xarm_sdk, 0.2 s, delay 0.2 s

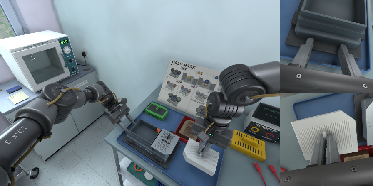R 421 -201 1005, -12 7 -99, 50 86 0, 5. L 599 88 889, -39 -67 -64, -86 51 0, 49. Base. Camera 133 6 1479, 79 6 -61, 7 -100 0
right.set_servo_cartesian([421.5, -201.0, 1004.6, -179.8, -8.1, 149.7])
right.set_gripper_position(37)
left.set_servo_cartesian([599.0, 87.9, 888.8, -179.9, -50.4, -120.5])
left.set_gripper_position(379)
base.move(0.0, 0.0, 0.0)

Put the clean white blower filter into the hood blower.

right.set_servo_cartesian([447.4, -160.5, 1007.5, -179.7, -8.0, 116.6])
right.set_gripper_position(0)
left.set_servo_cartesian([599.7, 88.3, 880.7, -179.8, -49.8, -120.5])
